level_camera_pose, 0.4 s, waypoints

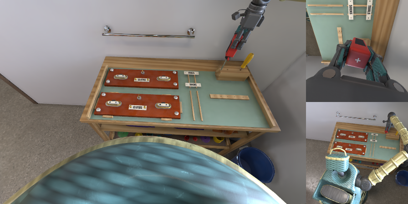R 436 397 647, -1 100 -2, 33 2 94, 42. Base. Camera 698, 0 82 57, 100 0 0
R609599412499600498533502594042 B500500500

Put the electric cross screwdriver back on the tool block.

R626601423500600499508501600032
